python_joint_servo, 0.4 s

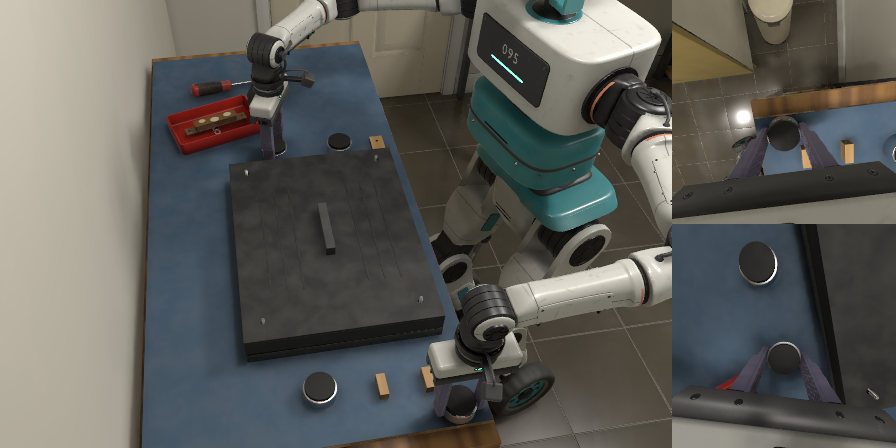R joints 76 42 -73 82 -101 96 -104, 536 -270 36, 0 0 -100, 62 78 0, 57. L joints 96 64 -105 81 -86 81 92, 496 445 36, 0 0 -100, 97 -25 0, 57. Torso joints 361. Base. Camera 901 808 1020, -30 -61 -74, -90 43 1
right.servo_j([1.323, 0.737, -1.277, 1.425, -1.770, 1.667, -1.816])
right.gripper.move(0.057)
left.servo_j([1.682, 1.113, -1.825, 1.414, -1.499, 1.422, 1.605])
left.gripper.move(0.057)
torso.move(0.361)
base.move(0.000, 0.000, 0.000)

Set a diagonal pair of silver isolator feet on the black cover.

right.servo_j([1.475, 0.632, -1.259, 1.265, -1.722, 1.788, -2.139])
right.gripper.move(0.048)
left.servo_j([1.831, 1.088, -1.811, 1.450, -1.452, 1.571, 1.851])
left.gripper.move(0.048)
